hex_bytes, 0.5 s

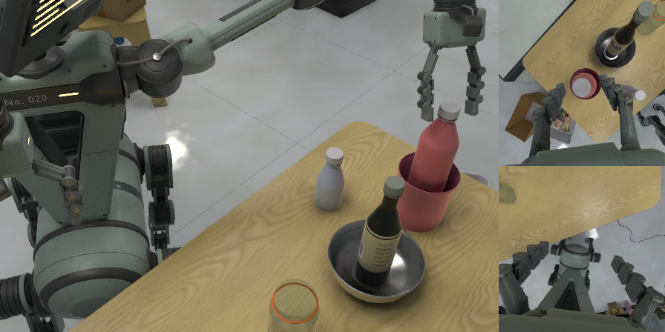R -287 520 434, 0 100 0, -97 0 -22, 116. L 340 552 721, 8 91 -40, -98 -1 -22, 70. Camera 1573, 0 69 72, 100 0 0

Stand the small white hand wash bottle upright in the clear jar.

80080080080080080000080F8FF5BE8047D2804662
